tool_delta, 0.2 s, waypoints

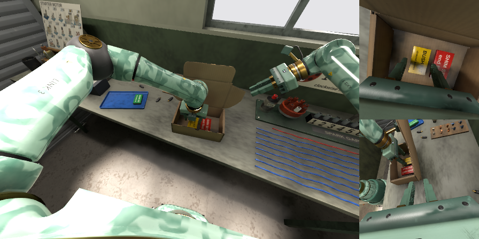R 307 314 401, -69 71 14, 25 6 97, 23. L 67 465 370, 7 97 23, 97 -1 -25, 59. Base. Camera 509, 0 78 62, 100 0 0

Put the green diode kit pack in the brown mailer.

R501500500500500500500 L517466430500500500500 B500500500
